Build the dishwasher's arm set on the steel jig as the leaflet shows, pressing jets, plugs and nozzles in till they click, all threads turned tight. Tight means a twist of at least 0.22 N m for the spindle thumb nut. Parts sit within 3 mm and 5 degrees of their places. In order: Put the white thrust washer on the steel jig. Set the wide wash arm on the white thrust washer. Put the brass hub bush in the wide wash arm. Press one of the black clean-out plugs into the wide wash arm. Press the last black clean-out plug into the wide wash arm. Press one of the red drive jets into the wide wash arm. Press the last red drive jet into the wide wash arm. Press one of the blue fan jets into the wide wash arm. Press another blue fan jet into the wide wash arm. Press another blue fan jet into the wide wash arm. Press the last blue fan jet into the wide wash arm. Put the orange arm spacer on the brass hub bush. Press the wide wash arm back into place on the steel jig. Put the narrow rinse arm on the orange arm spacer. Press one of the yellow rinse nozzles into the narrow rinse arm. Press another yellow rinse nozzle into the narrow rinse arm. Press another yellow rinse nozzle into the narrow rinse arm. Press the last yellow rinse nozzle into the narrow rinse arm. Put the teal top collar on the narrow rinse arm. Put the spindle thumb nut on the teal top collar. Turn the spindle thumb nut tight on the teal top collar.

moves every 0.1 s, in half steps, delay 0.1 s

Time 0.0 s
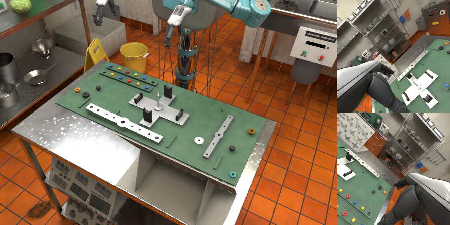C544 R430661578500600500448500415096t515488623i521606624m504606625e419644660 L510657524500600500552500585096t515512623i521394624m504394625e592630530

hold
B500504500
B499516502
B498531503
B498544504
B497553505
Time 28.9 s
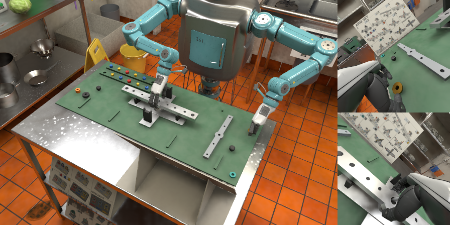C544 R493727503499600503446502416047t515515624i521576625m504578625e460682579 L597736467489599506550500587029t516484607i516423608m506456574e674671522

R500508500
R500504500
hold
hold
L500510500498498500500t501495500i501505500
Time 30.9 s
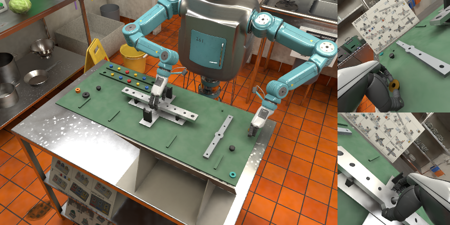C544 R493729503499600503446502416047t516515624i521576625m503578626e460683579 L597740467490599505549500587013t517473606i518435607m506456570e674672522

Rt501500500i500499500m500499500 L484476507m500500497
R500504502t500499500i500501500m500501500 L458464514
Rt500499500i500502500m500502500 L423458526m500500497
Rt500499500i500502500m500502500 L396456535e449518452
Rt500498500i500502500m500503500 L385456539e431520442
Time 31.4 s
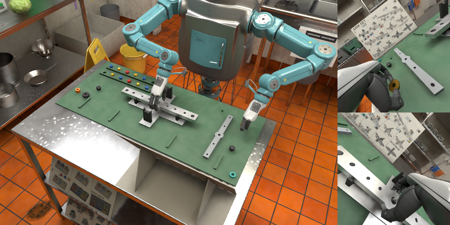C544 R493730503499600503446502416051t516513625i521579625m503580626e460683579 L585733471489599506549500587013t517473606i517435607m507456565e671673519

R498492500t500493500i500509500m500508500 L381458540m500499498e417522439
R496476501t499491500i500511500m500509500 L379460542
R477464511t499493500i500508500 L378462544
R447466526t500497500 L378464544
R418470540m501500500 L378464544e375506461
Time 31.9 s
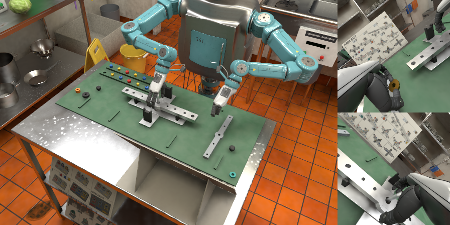C544 R490725504499600503446502416070t515504625i521589626m503589626e458681580 L553722482490599506549500587013t517473606i517435607m507455563e647679503

R400474548498498500500 L376466543e371496470
R391478552 L376468543e369492482
R388480554500498498500 L378470544e368490494
R386482555500496498500 L379470542e372486505
R386484555498496500500 L378472544500502502500e372484518
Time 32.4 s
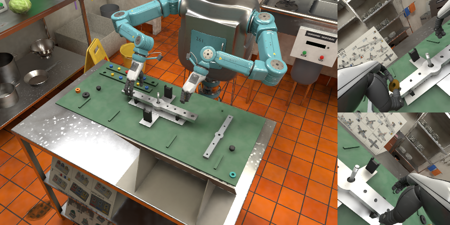C544 R462719517499600502448502415070t516504625i521589626m504589626e444677601 L521714493490599506549500587013t517473606i517435607m507455563e613679497

R386488555 L385476541e382484528
R386488555498498500500 L398484538e397484533
R388490554 L420494528
R388494554498498500500 L449506518
R395498549 L474510507
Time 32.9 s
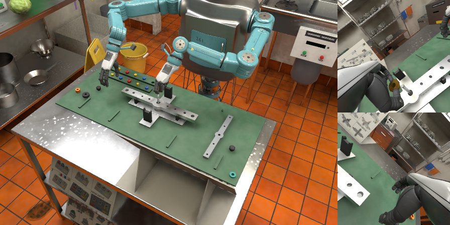C544 R432716532500600501450501413070t516504625i521589626m504589626e437673624 L494709502490599506550500587013t517473606i517435607m507455563e584675504

R411502542
R436510531
R461518518
R482518508
hold
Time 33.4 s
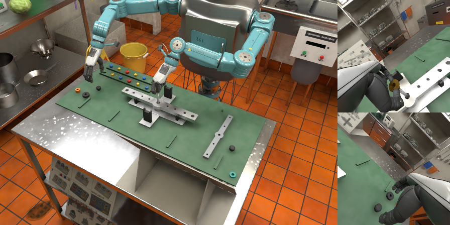C544 R414718540500600500450500413070t516504625i521589626m504589626e437673633 L492711503489599506550501587013t517473606i517435607m507455563e581675505

hold
R500500500
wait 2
Rt500499500i499502500m500495498
Rt499494500i497508500m500477490
Rt499488499i495513499m501462472
Rt500486498i495513498m502463460
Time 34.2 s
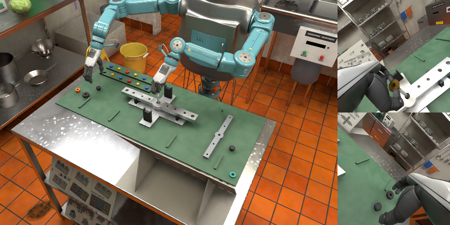C544 R414719541500600500450500413069t515502625i520593626m504580623e437673634 L492711503489599506550501587013t517473606i517435607m507455563e581675505

Rm503479462
Rm502493477
Rt500498500m500499491
Rm500500497
hold
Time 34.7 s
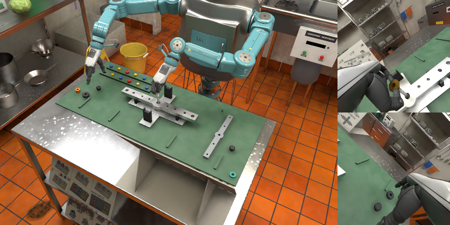C544 R414719541500600500450500413072t515488623i515606624m507544576e437673634 L492711503489599506550501587013t517473606i517435607m507455563e581675505

L500504500
L500508500
L500512500
L500514500
L500512500
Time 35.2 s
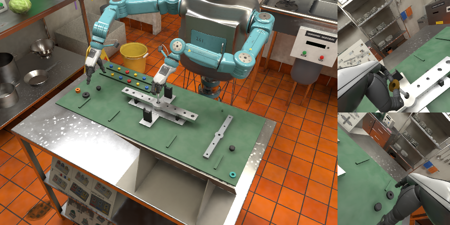C544 R414719541500600500450500413072t515488623i515606624m506544575e437673634 L492712503489599506550501587013t517473606i517435607m507455563e581676505

L502510500
L502506500
hold
hold
R500510500t500502501i500493502 L500524502
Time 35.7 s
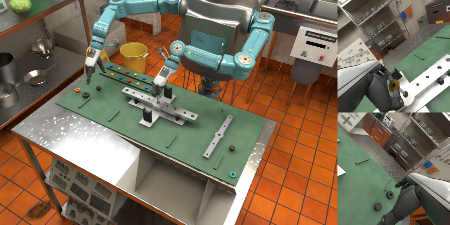C544 R414719541500600500450500413072t515488623i515606624m506544575e437673634 L493714503489599506550501587013t517473606i517435607m507455563e582677505

R500526500t500507502i500487502e500500502 L500546502
R500554500t500512501i500484498 L500560500
R500572500t500512501i500488495 L500558500t499491496
R500568500t501509499i500490488 L500548500e501518504
R500548500t500508494i500489484 L500532500
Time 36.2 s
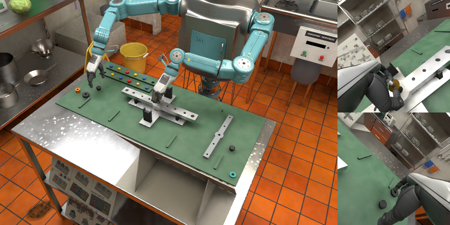C544 R414729541500600500450500413051t515500625i515588623m506544575e437675634 L493725503489599506550500587013t517473606i517435608m507455563e582684506

R500524500t500510488i501490488 L500516500
Rt500511483i501492494
Rt501510487i501498499 L502512500
Rt500504497i500499500
R500500500t500502501i501495499m500500498
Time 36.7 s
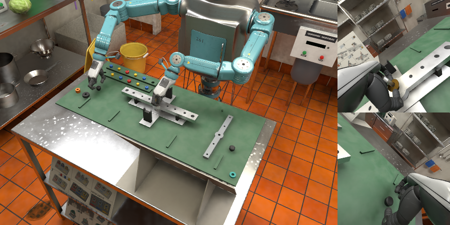C544 R414735541500600500450500413028t516516609i517574608m506544575e437677633 L492729503488599505550501587013t517473606i518435607m507455563e583685506

Rt500502498i500498500m500500499
Rt500501497 Lt502492498i501509497
Rm500500501
Rt500501499i500499500 Lt502491497i502510496
Rt501506499i501495499m500500499 Lt500496498i501505497
